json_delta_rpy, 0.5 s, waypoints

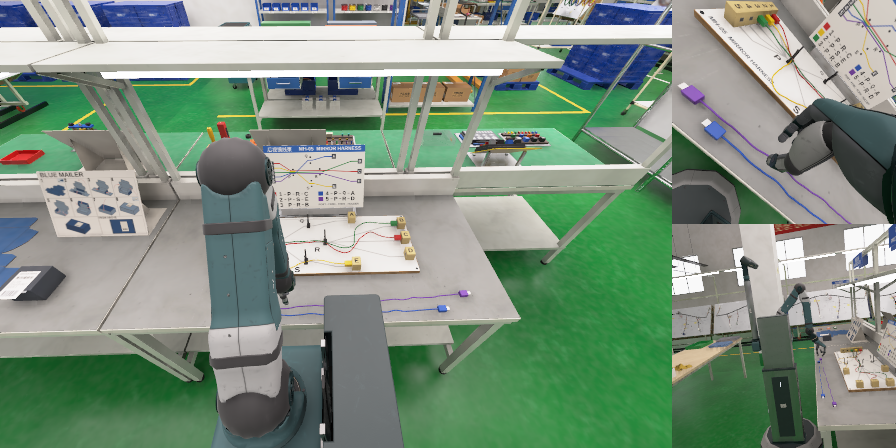R 95 -335 922, -2 19 -98, 6 -98 -19, 13, tips 16 27 125, 16 67 126, 6 43 74. Base. Head -92 46. Camera -61 92 1709, -2 -70 -72, -100 3 0

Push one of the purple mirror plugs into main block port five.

{"arm": {"position": {"x": -0.5, "y": 0.0, "z": 0.1}, "grip": 0.13, "thumb": {"thumb_x": -0.2, "thumb_y": 0.1, "thumb_z": 0.0}, "index": {"index_x": -0.1, "index_y": -0.3, "index_z": 0.0}, "middle": {"middle_x": 0.0, "middle_y": 0.1, "middle_z": 0.2}}, "base": {"forward": 118.7, "left": 0.0, "turn_left": 0.0}, "head": {"pan": 0.1, "tilt": 0.0}}
